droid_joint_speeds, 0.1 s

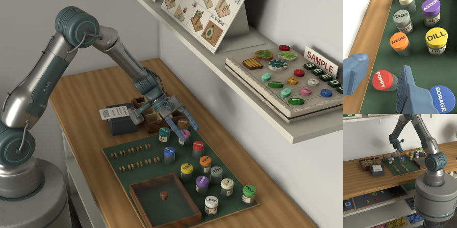R joints 23 36 108 -68 42 -9, 511 -368 121, -2 -66 -75, -67 57 -48, 45. Torso joints 180. Base. Camera -811 -1006 1201, 74 39 -56, 47 -88 1

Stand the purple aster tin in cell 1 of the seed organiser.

[0.24, -0.08, 0.25, -0.58, -0.19, -0.32, 0.50, 0.000, 0.000, 0.000, 0.00]
